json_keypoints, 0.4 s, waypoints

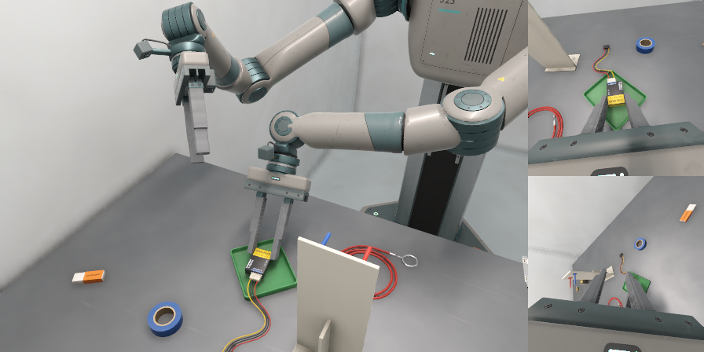R 775 -290 263, 55 53 -65, -27 -62 -74, 46. L 746 -182 35, 66 15 -74, 23 -97 0, 39. Camera 1181 159 664, -63 -47 -62, -57 82 -5
{"right": {"points": [709.0, -353.3, 340.2, 784.1, -269.6, 287.0, 766.3, -310.3, 238.4]}, "left": {"points": [667.2, -200.8, 123.6, 753.0, -211.1, 35.2, 739.6, -153.6, 35.2]}}

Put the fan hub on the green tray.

{"left": {"points": [667.0, -201.6, 111.6, 751.7, -207.1, 23.3, 740.5, -159.2, 23.3]}}
